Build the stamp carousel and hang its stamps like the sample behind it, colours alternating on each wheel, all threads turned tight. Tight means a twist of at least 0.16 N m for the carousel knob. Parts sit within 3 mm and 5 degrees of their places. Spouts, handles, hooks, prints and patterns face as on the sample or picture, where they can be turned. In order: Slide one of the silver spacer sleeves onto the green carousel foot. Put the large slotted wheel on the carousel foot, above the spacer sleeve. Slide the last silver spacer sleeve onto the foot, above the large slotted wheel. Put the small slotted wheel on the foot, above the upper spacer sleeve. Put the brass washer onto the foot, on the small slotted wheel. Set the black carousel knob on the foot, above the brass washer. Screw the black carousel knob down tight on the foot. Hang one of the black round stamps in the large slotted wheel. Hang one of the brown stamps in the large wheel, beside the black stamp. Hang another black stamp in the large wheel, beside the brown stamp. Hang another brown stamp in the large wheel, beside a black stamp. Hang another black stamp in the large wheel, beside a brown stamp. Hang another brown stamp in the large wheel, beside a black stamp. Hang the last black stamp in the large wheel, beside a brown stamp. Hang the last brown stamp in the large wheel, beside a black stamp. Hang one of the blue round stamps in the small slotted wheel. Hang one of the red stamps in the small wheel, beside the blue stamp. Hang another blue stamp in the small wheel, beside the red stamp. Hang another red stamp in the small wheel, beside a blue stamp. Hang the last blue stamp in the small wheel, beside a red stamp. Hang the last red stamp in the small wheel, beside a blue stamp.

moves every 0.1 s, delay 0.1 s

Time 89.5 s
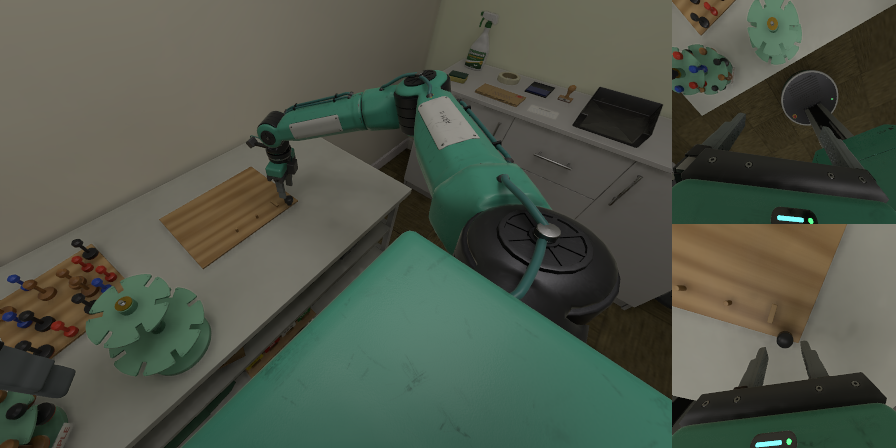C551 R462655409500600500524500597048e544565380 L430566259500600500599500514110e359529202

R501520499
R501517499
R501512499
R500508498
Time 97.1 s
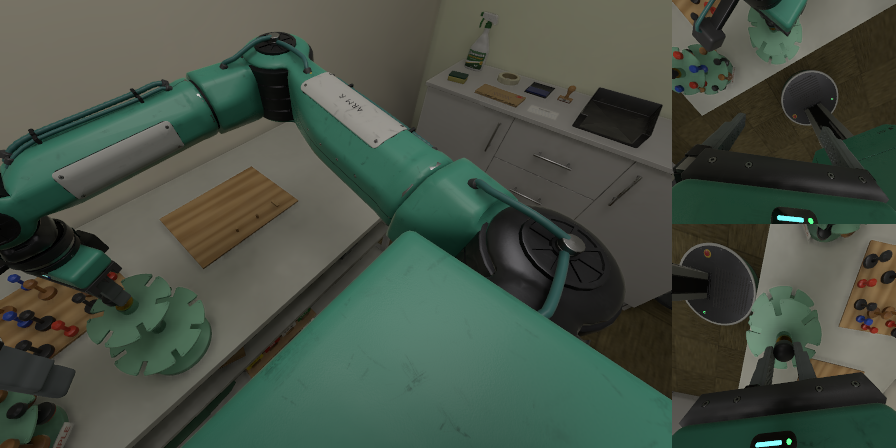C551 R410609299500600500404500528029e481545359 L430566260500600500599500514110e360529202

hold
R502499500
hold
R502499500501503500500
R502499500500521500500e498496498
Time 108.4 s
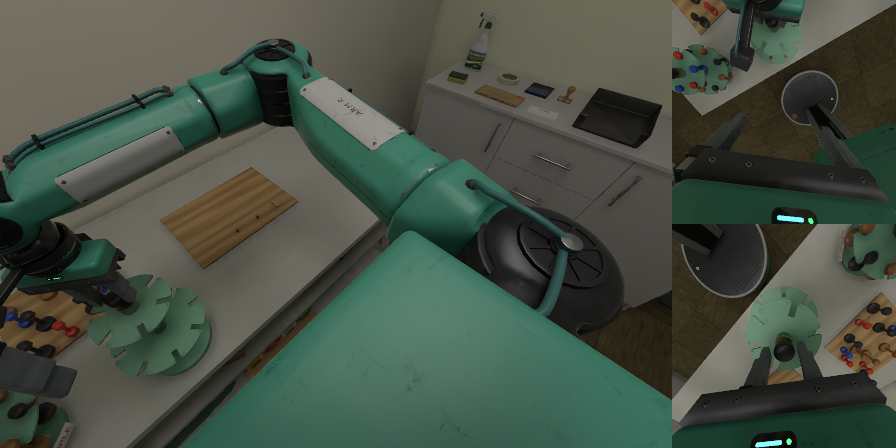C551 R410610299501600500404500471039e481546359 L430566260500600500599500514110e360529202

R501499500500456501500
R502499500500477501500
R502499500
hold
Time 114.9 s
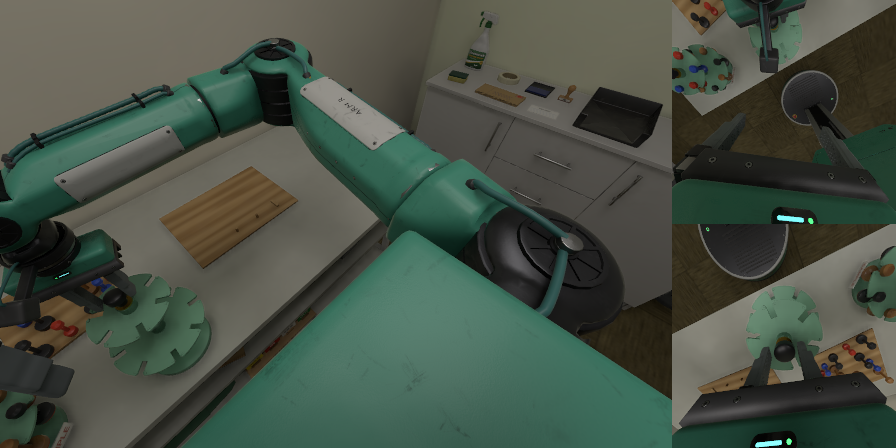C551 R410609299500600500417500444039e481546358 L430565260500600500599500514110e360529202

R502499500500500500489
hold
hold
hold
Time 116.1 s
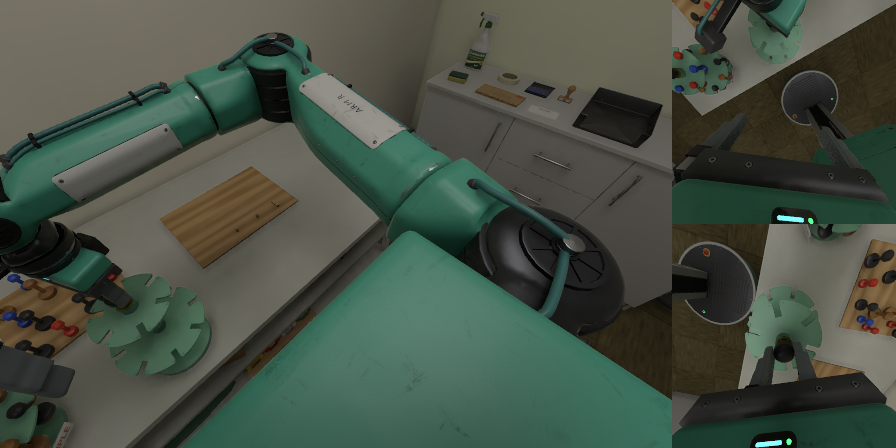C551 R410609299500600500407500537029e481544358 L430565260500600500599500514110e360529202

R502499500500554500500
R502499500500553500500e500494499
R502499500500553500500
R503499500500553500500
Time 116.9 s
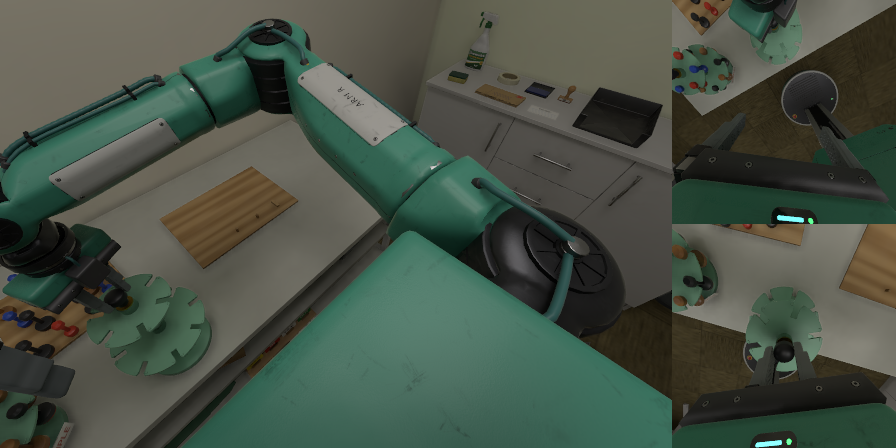C551 R410610299500600500535500594029e481540357 L430566259500600500599500514110e360529202

R502499499499553500500
R502499499500553500500
R502499499500554500500e499495498
R502499499499554501500
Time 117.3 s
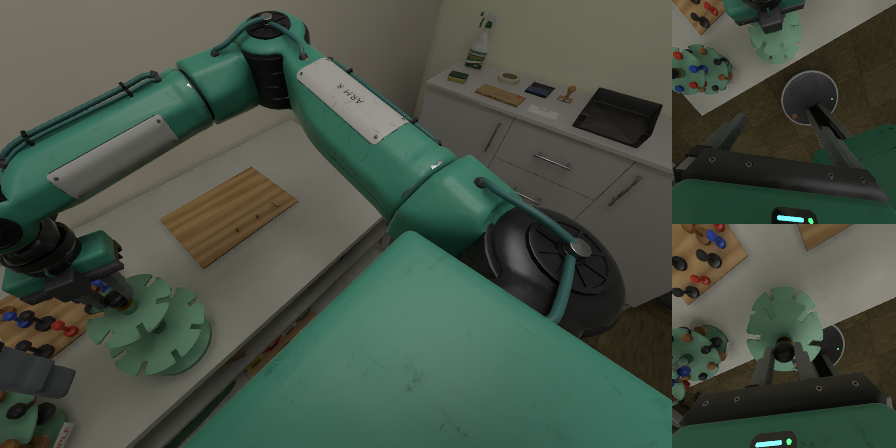C551 R410610299500600500586500552029e481538357 L430566259500600500599500514110e360529202

R502499498499542501500
R502499498500521500500
R502499498500506500500
hold
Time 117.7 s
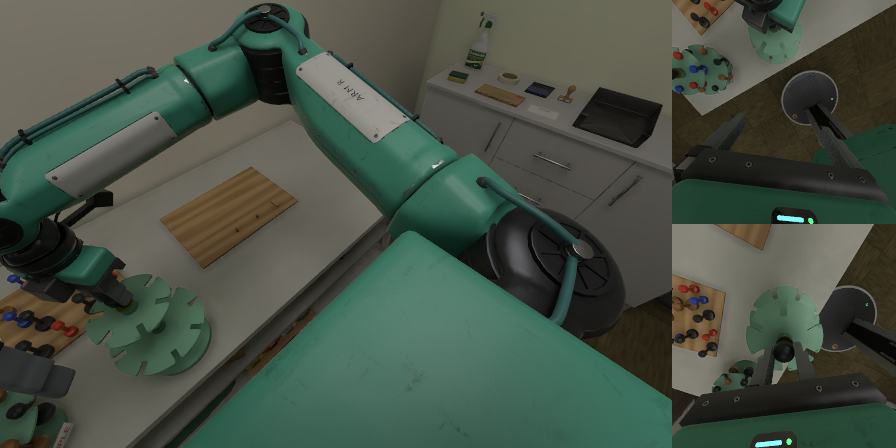C551 R410610299500600500599500487029e481536356 L430566259500600500599500514110e360529202

R502499498499499500490
R502499498499499500490
R502499498500499500490
hold
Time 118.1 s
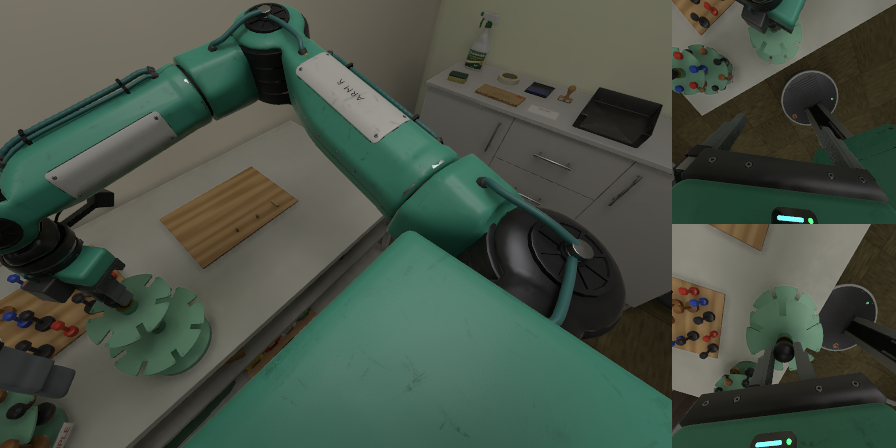C551 R410610299500600500599500486028e481536356 L430566259500600500599500514110e360529202

R501500498499506500500e499499499
R501500498499517500500
R501501498500526500500
R501502498500529500500
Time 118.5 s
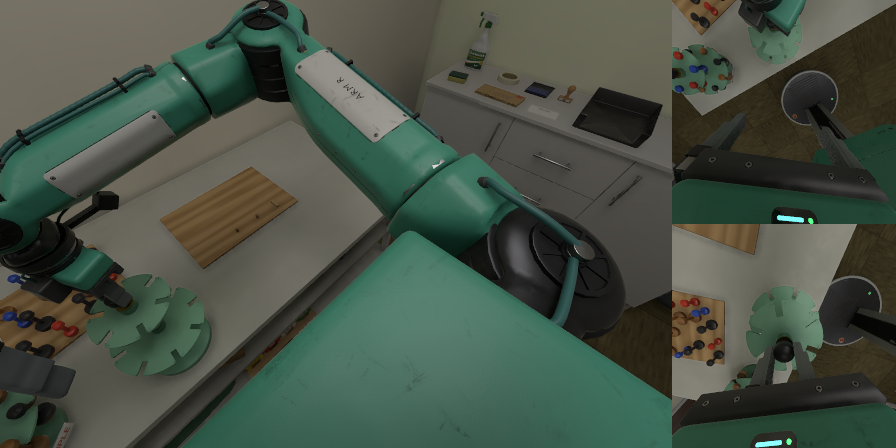C551 R410610299500600500596500470028e481535356 L430566259500600500599500514110e360529202

R501502498499523501500
R501502498499512501500
hold
hold
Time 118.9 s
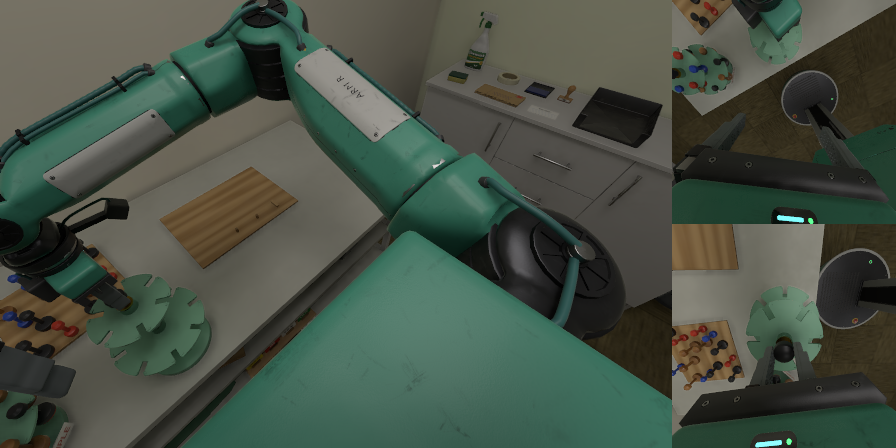C551 R410610299500600500584500446028e481534356 L430566260500600500599500514110e360529202

R501501498500499500511
R501499498
R501499499
hold
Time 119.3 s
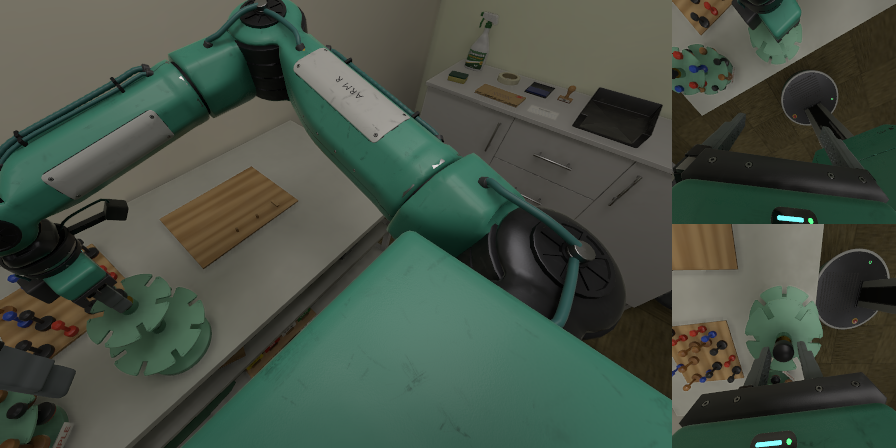C551 R410610299501600501584500446039e480534356 L430566260500600500599500514110e360529202

hold
hold
hold
R501499500500478500500e500503501
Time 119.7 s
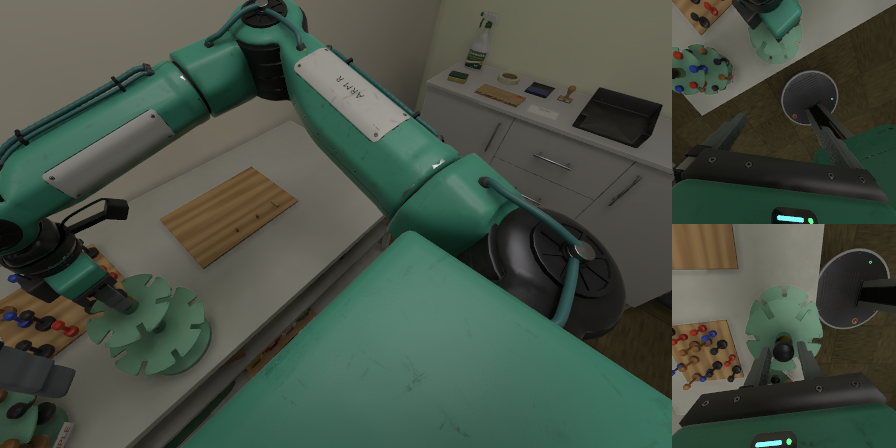C551 R410610299500600500584500446039e481534356 L430566260500600500599500514110e360529202

R501499500500455500500
R502499500500445500500e500508502
R502499500500445500500
R501499500500444500500
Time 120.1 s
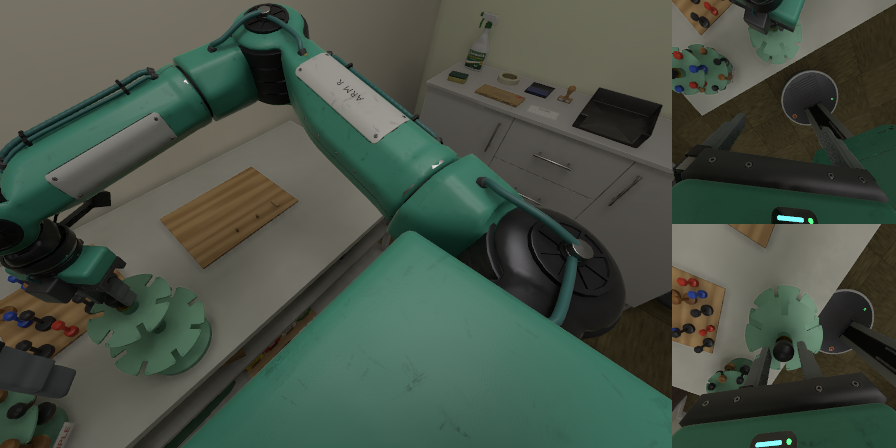C551 R410610299500600500600500504039e481536357 L430566260500600500599500514110e360529202

R501499500500444500500e500508502
R501499500500444500500
R501499500500445501500
R502500500500445500500e500506501
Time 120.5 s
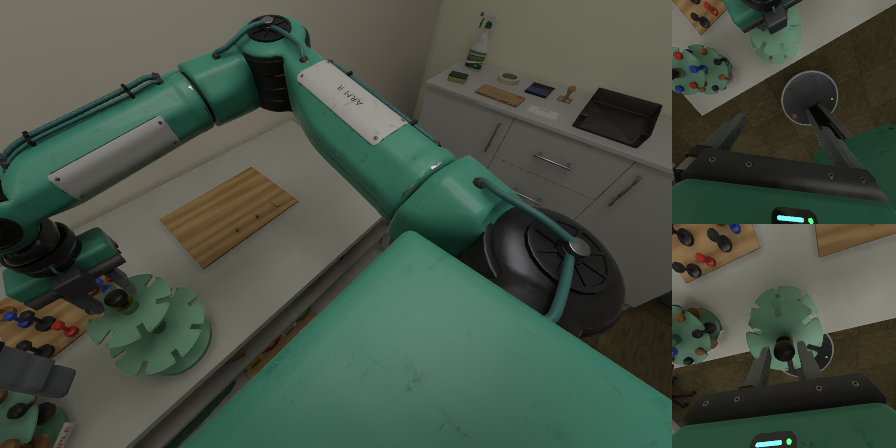C551 R410610299500600500566500575039e481539357 L430566260500600500599500514110e360529202

R502499500501448500500
R501499499501466500500
R501500499500487500500
hold
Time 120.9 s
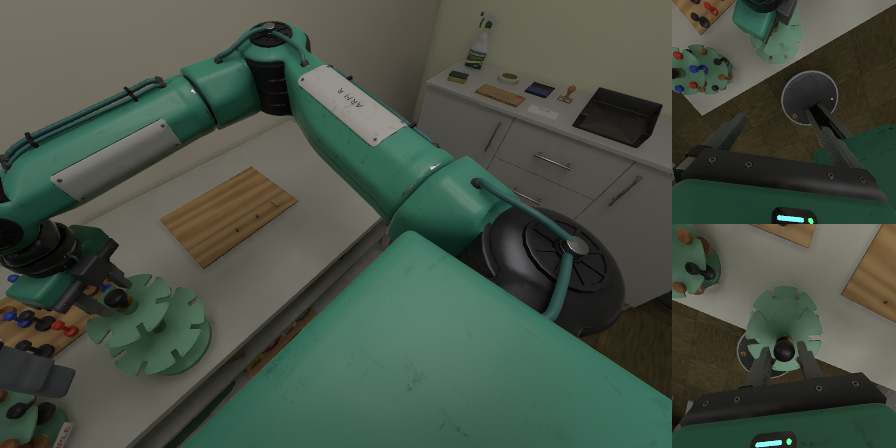C551 R410610299500600500513500599039e481541358 L430566260500600500599500514110e360529202

R502499500500500500487
hold
hold
hold
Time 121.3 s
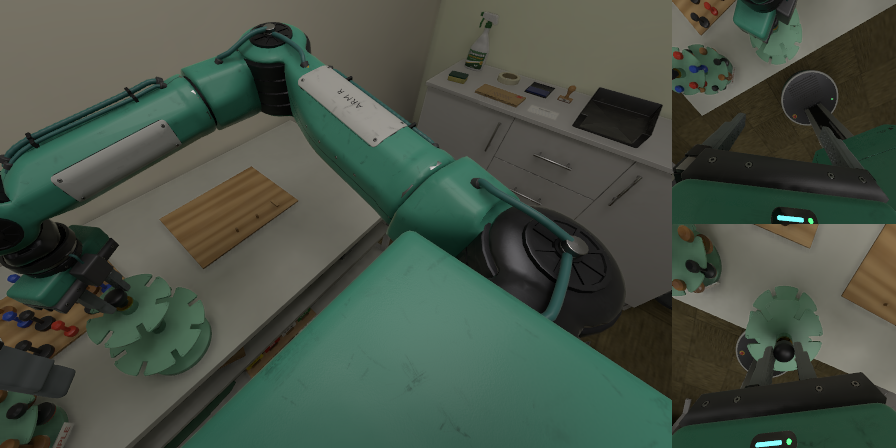C551 R410610299500600500512500599029e481542358 L430566260500600500599500514110e360529202

R502498500500504500500
R502499500500522500500
R502499499500542500500e500495499
R502499499500552500500
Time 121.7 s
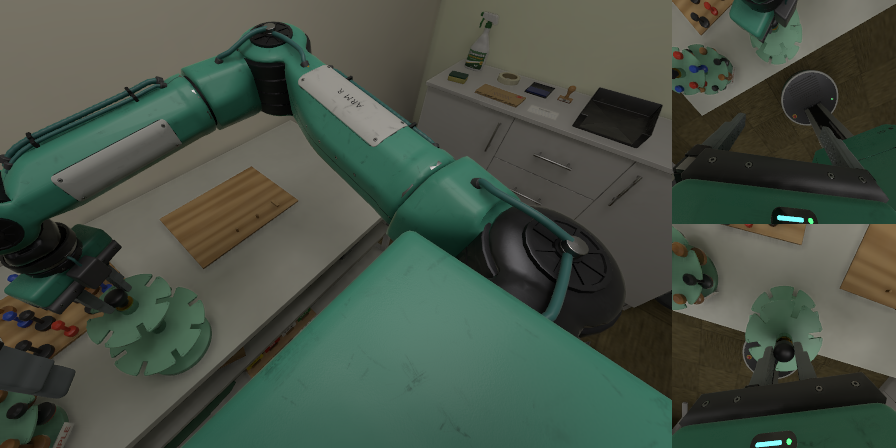C551 R410610299500600500532500595029e481541358 L430566259500600500599500514110e360529202

R502499499500554500500
R502498499500554500500e500494499
R502498499500554501500
R502499499500555501500
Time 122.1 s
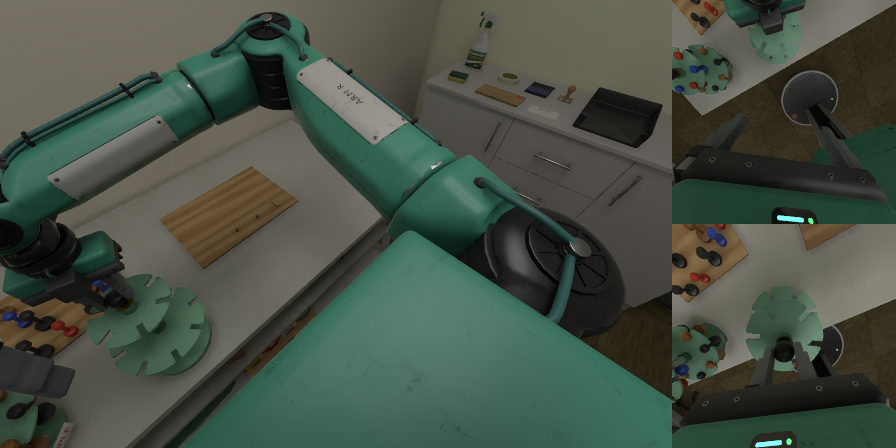C551 R410610299500600500589500545029e481539357 L430566259500600500599500514110e360529202

R502499499499551500500e500493498
R502498499499533500500
hold
hold
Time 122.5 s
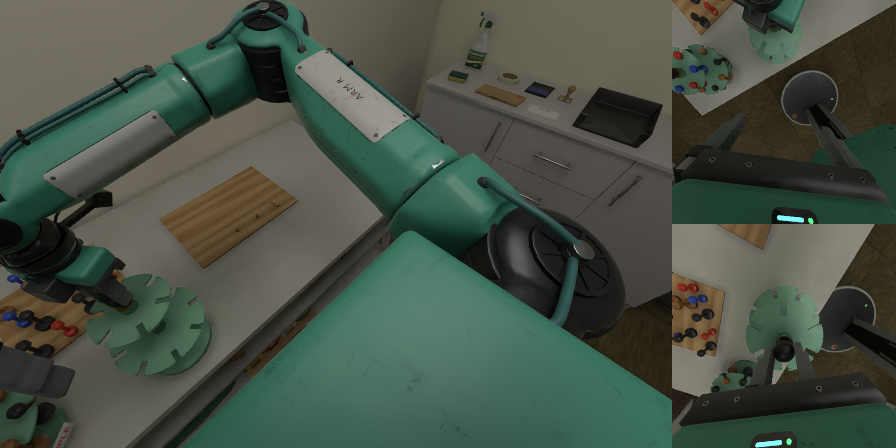C551 R410610299500600500599500488029e481535356 L430566259500600500599500514110e360529202

R502498499500500500490
R502498499500500500490
R502499499500502500490
R502499499500511501500
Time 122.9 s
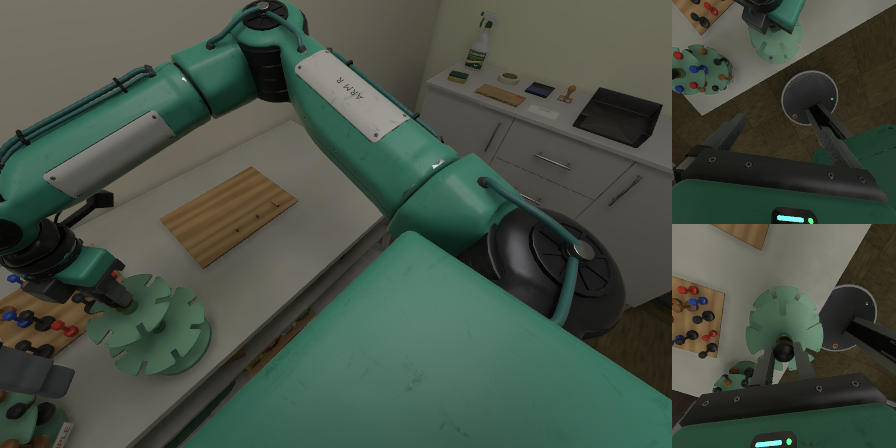C551 R410610299500600500599500487028e481535356 L430565259500600500599500514110e360529202

R502500499500522500500
R502501499500529500500
R502501499500528501500
R502501499500518501500
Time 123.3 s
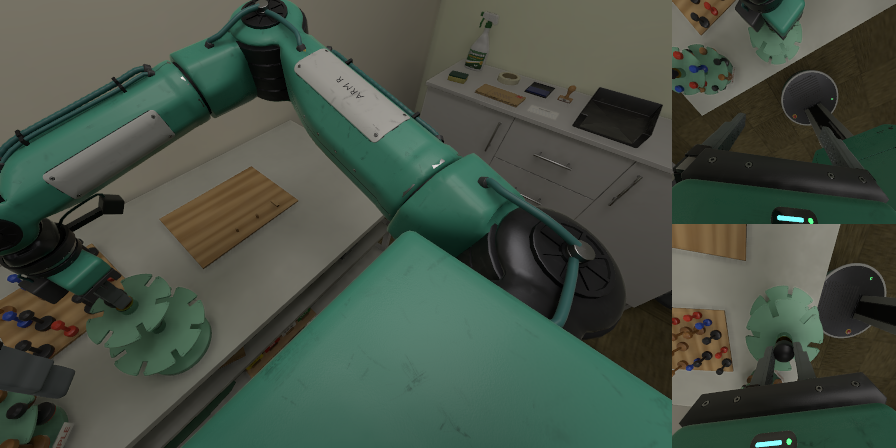C551 R410610299500600500590500456028e481535356 L430566259500600500599500514110e360529202

hold
hold
hold
R502500499500500500511
R502499499
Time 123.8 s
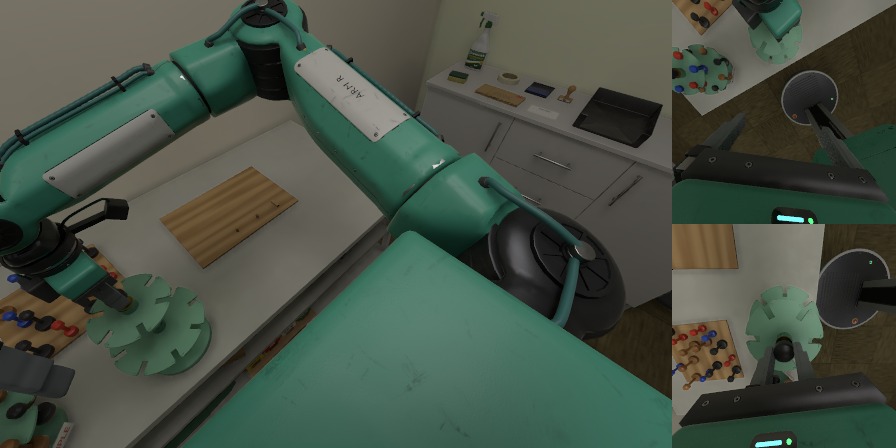C551 R410610299500600500585500447028e481534356 L430566259500600500599500514110e360529202

R501498500
R501498500500499501500
hold
hold
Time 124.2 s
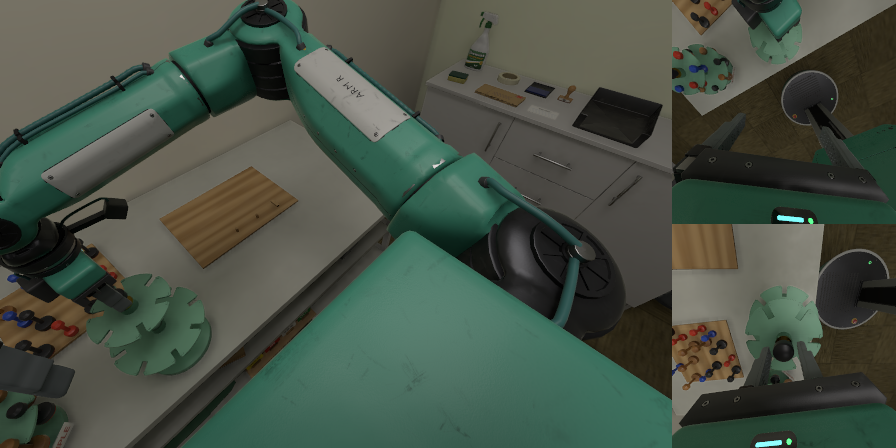C551 R410610299500600500585500447039e481534356 L430565260500600500599500514110e360529202

hold
hold
R501499500500478500500e500503501
R501499500500456500500
R501499500500445500500
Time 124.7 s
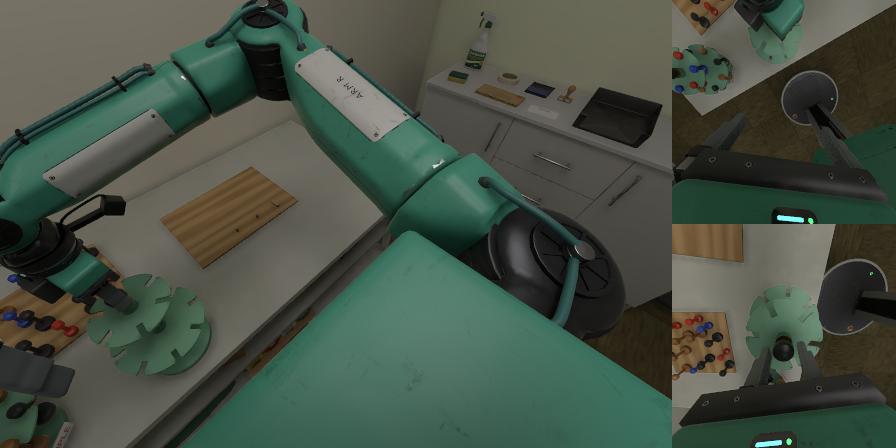C551 R410610299500600500594500465039e481535356 L430566260500600500599500514110e360529202

R502500500500445500500e500508502
R502499501500445500500
R502499500500444500500
R501499500500444500500e499508501
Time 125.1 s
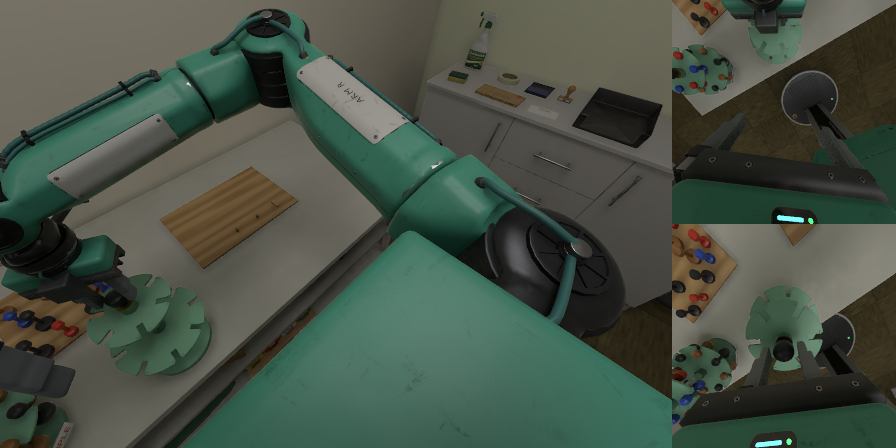C551 R410610299500600500590500543039e481538357 L430566260500600500599500514110e360529202

R501499500501445501500
R501499500501445501500
R502500500500448500500e500506501
R502499500500467500500
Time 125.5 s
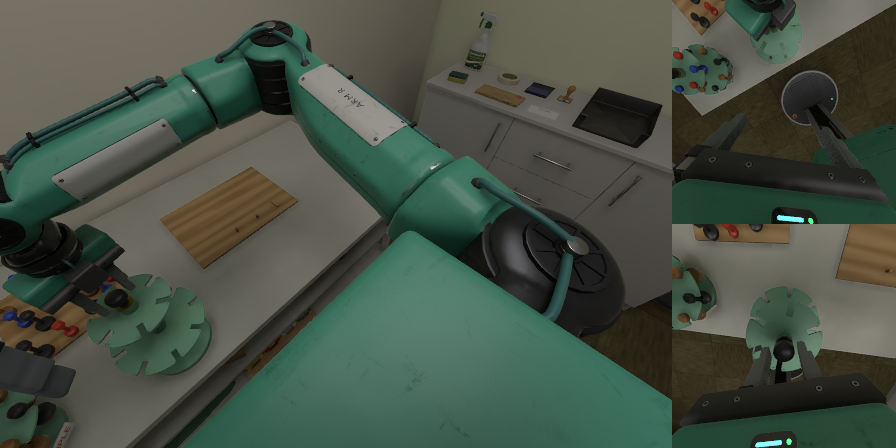C551 R410610299500600500532500595039e481541358 L430566260500600500599500514110e360529202

R501499500500487500500
R501499499
R501499499500500500487
hold
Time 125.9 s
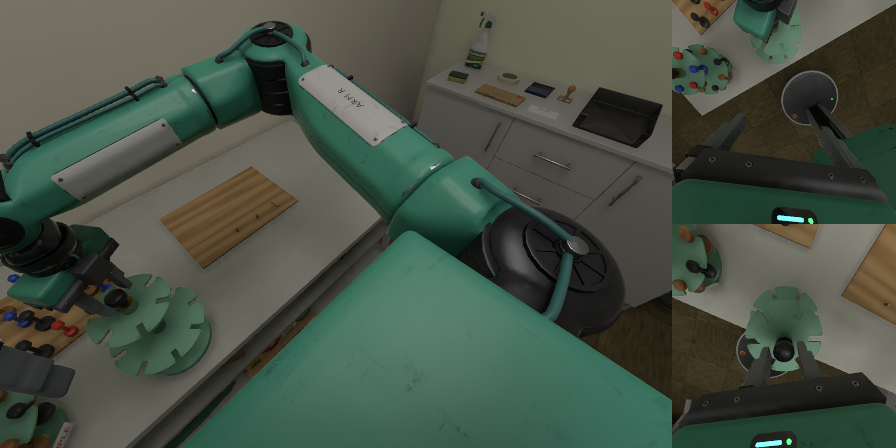C551 R410610299500600500512500599039e481541358 L430566260500600500599500514110e360529202

hold
hold
R502499499500504500500
R502499499500522500496
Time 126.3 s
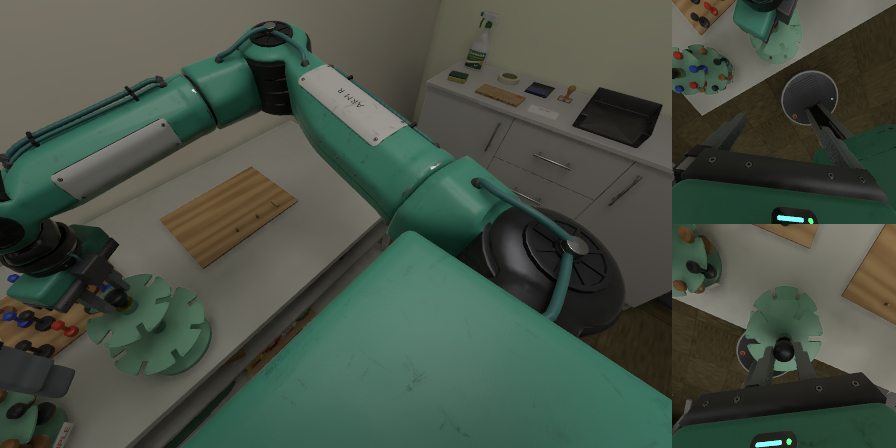C551 R410610299500600500513500599029e481541358 L430566260500600500599500514110e360529202

R502499499500541500500
R502499499500552500500e499494498
R502499499500554500500
R502499499500554500500
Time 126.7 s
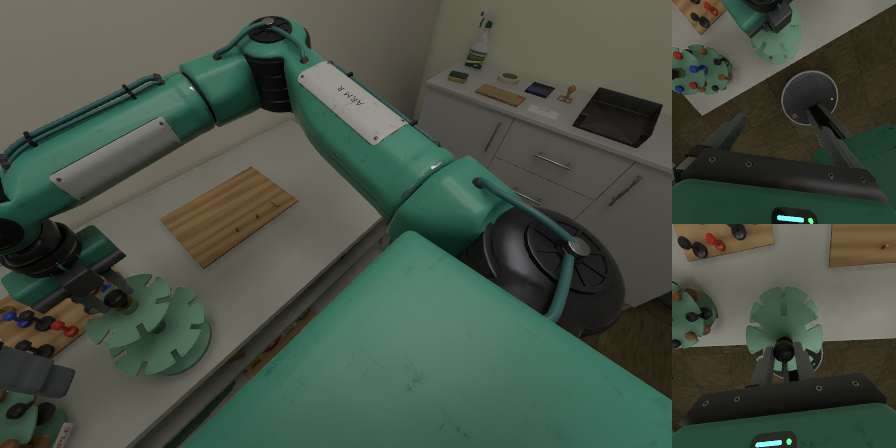C551 R410610299500600500566500575029e481540357 L430566259500600500599500514110e360529202

R502499499499554500500e500495499
R502499499499554500500
R502499499500551500500
R502499499500533500500
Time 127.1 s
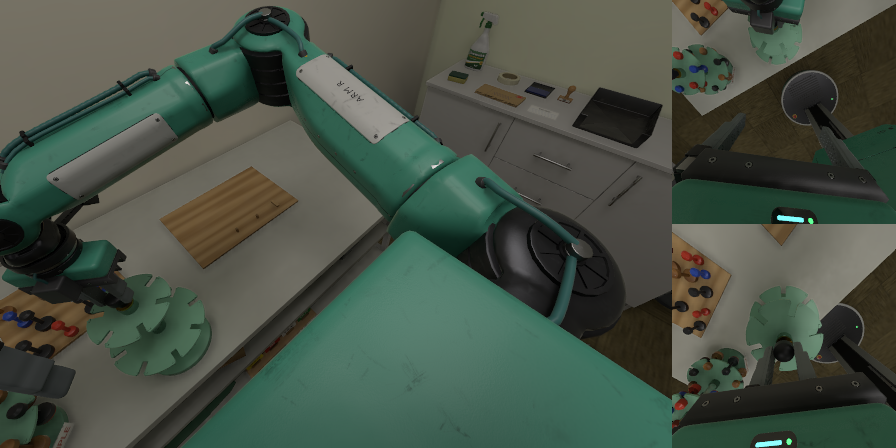C551 R410610299500600500600500507029e481537357 L430566259500600500599500514110e360529202

hold
R502499499500502500500
R502499499500500500490
hold
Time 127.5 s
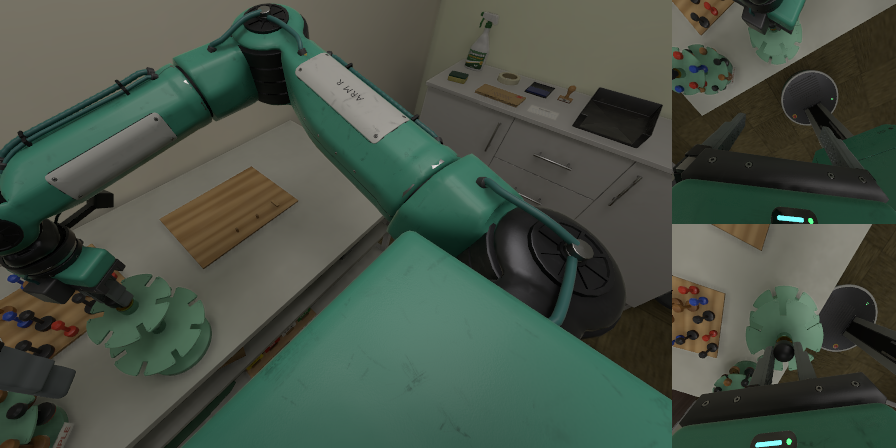C551 R410610299500600500599500487029e481536356 L430566259500600500599500514110e360529202

R502499499499501500500
R502500499499511500500
R502500499500523500500e500496499
R502501499500529500500
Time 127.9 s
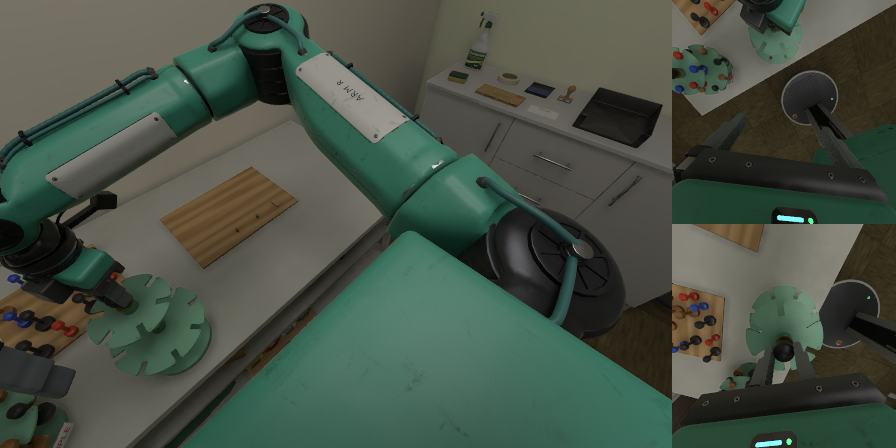C551 R410610299500600500597500476028e481536356 L430566259500600500599500514110e360529202

R502502499499528500500
R502502499499517500500
R502502499500506500500
R502502499500501500500
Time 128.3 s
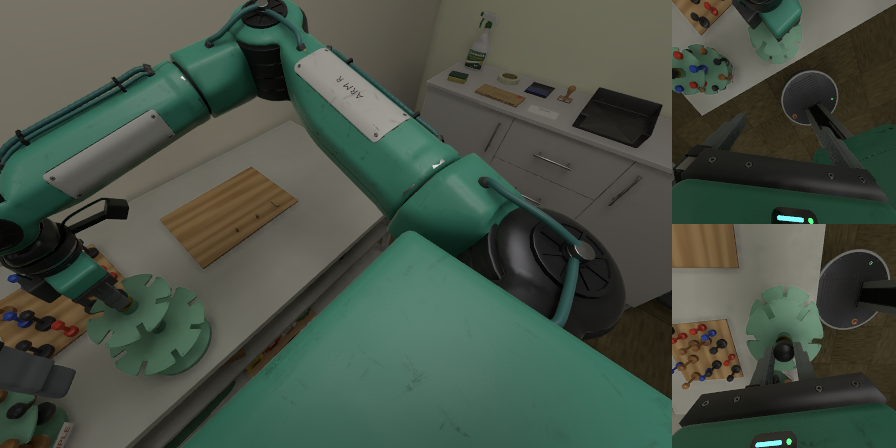C551 R410610299500600500585500447028e481535356 L430566260500600500599500514110e360529202

hold
hold
R502500499500499500511
R502499499
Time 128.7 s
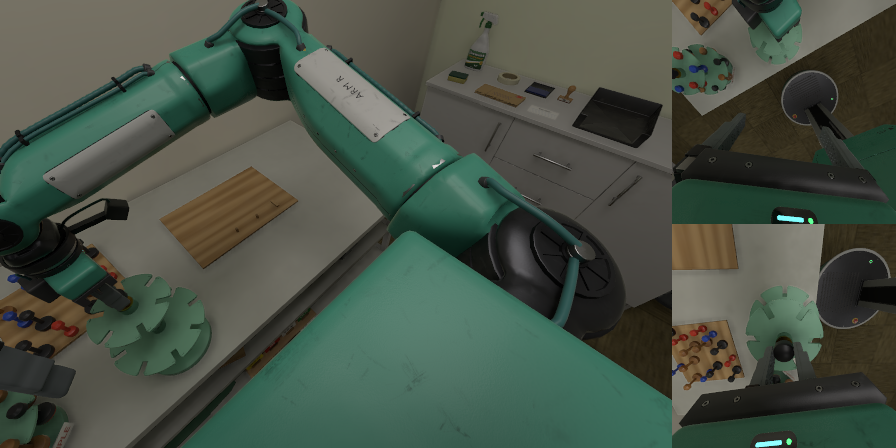C551 R410610299500600500584500446028e481534356 L430566260500600500599500514110e360529202

hold
hold
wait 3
R501499500500478500500
R501499500500456500500e500507502
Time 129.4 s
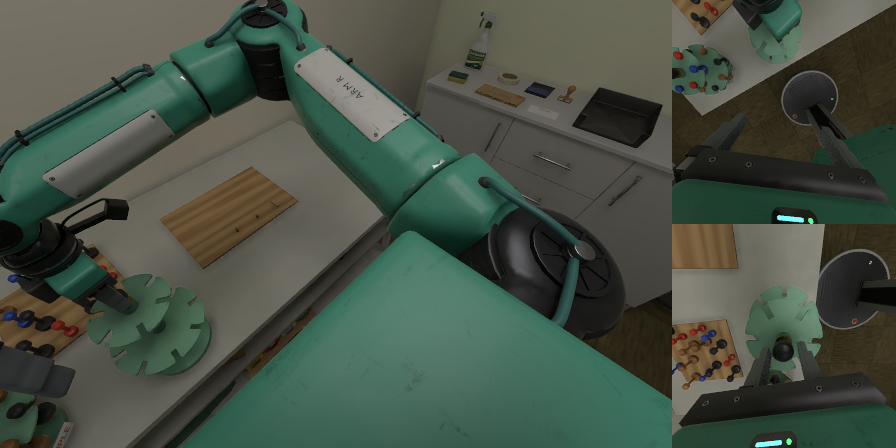C551 R410610299500600500585500447039e481534356 L430566260500600500599500514110e360529202

R501499500500447500500
R501499501500446500500e500508502
R502499500500445500500
R502499500500445500500
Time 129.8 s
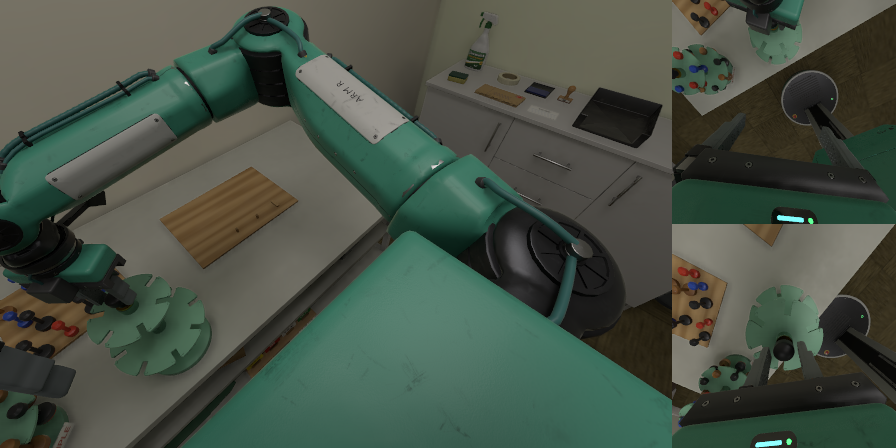C551 R410610299500600500599500513039e481537357 L430566260500600500599500514110e360529202

R502499500500446500500e500506501
R501499500500446500500
R501499500500446500500
R501500500500446501500e499508501
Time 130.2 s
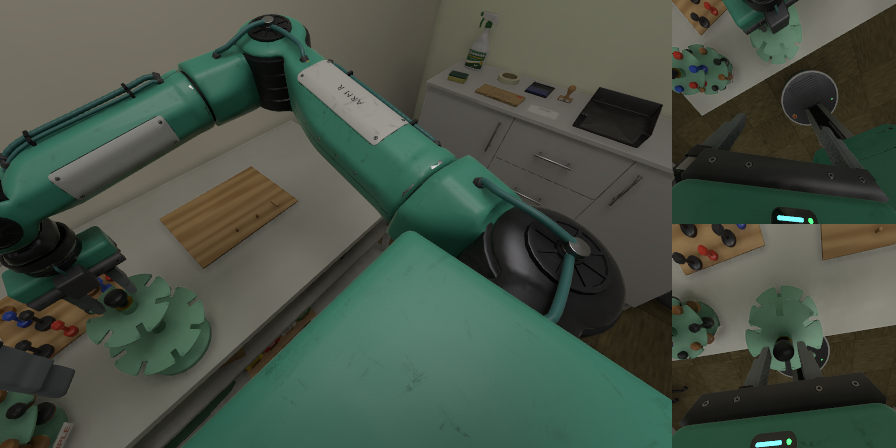C551 R410609299500600500561500580039e481540357 L430565260500600500599500514110e360529202

R501500500500445501500
R502499500501445500500
R502499500501446500500e499505500
R501499499500446500500
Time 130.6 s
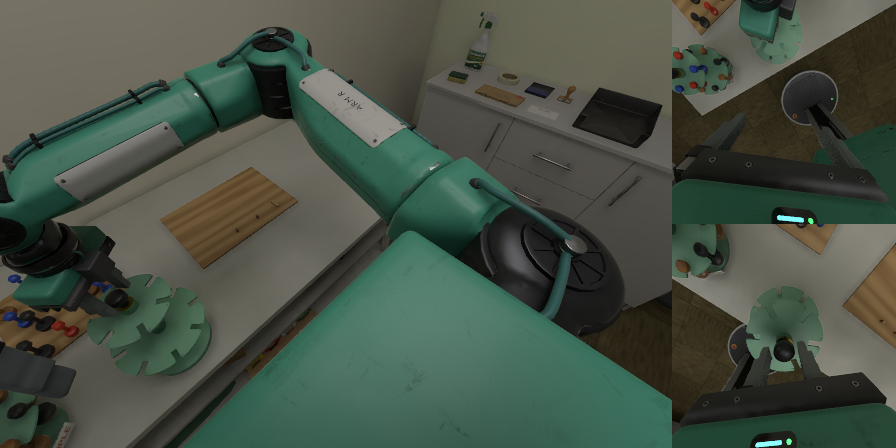C551 R410610299500600500486500599039e481543358 L430566260500600500599500514110e360529202

R501499499500445500500
R502500500500449500500e500503500
R502499500501467500500
hold
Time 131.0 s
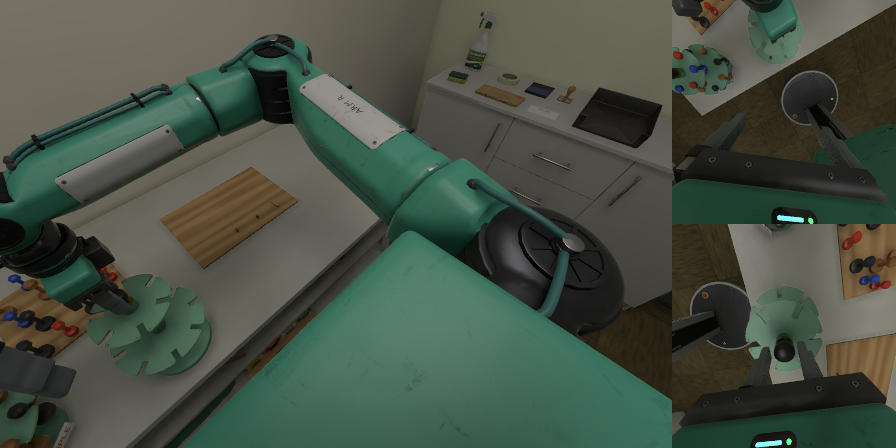C551 R410610299500600500421501562039e481545358 L430566260500600500599500514110e360529202

hold
R501500500500500500488
hold
hold
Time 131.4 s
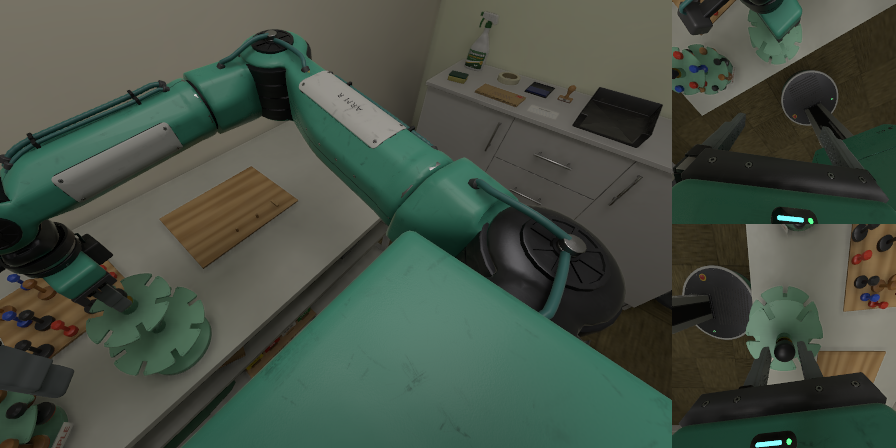C551 R410609299500600500415500552033e481544358 L430565260500600500599500514110e360529202

R502499500
R502499500500504500500
R502499500500522500500
R502499500499541501500
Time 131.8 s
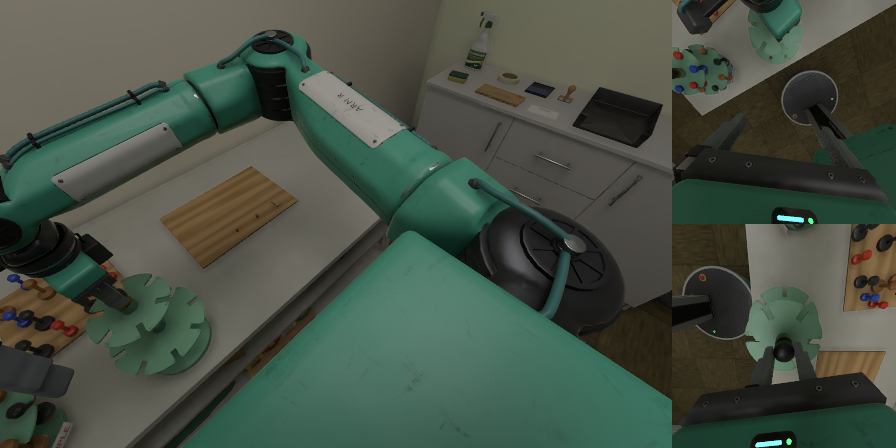C551 R410609299500600500416500554029e481544358 L430565260500600500599500514110e360529202

R502499500499551501500
R502499500500553500500e499496499
R502499500500554499500
R502499500500554500500e499493498
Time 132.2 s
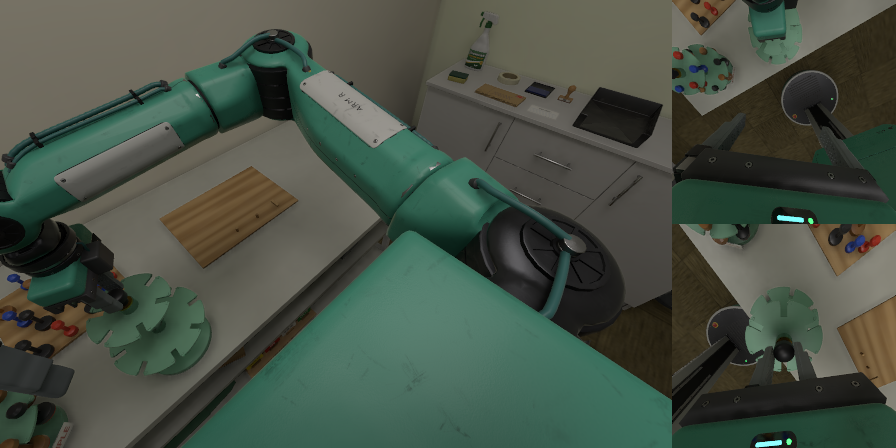C551 R410610299500600500467500594029e481543358 L430566260500600500599500514110e360529202

R502499499500554500500
R502500499500554500500
R502500499499555500500e500495499
R502500499499555500500
